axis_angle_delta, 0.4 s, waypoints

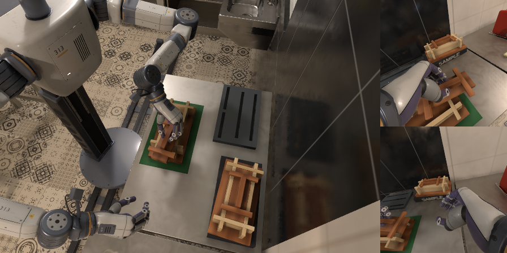R 590 -305 194, 0 77 -64, 100 0 0, 27, tips 15 25 124, 21 68 125, 4 68 125, -12 68 121, -28 70 109. L 530 -52 148, 7 -42 -91, -100 -8 -4, 13, tips 16 -32 124, 21 -60 125, 4 -60 125, -13 -58 122, -28 -57 109. Base. Camera 812 -410 945, -25 46 -85, 88 48 1

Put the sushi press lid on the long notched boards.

right position: 0.0 0.0 0.0; gripper: 2.8; thumb: 0.0 0.0 0.0; index: 0.0 0.0 0.0; middle: 0.0 0.0 0.0; little: 0.0 0.0 0.0
left position: -3.2 8.5 -1.0; rotation: 0.05 -0.03 1.00 7.3; gripper: 0.0; thumb: -0.1 -1.5 -0.5; index: -0.1 1.0 -0.3; middle: 0.0 0.3 -0.1; ring: 0.0 0.2 -0.1; little: 0.0 0.0 0.0
base: 0.0 0.0 0.0
